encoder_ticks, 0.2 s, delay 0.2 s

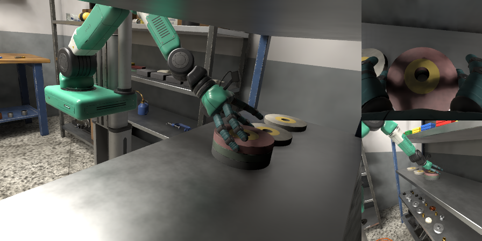R joints -91 45 91 142 14 -59, 4 742 68, -17 81 -56, 98 20 -1, 126, tips 18 -92 134, 18 92 135, -18 82 140, -18 -82 140. Torso joints 762. Camera 546 947 272, -74 -59 -32, -64 76 8
1008,2563,3079,3667,2211,1380,126,18,-92,134,18,92,135,-18,82,140,-18,-82,140,762

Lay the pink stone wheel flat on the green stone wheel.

1019,2485,3208,3739,2258,1296,126,18,-101,127,18,103,128,-18,102,129,-18,-102,128,762
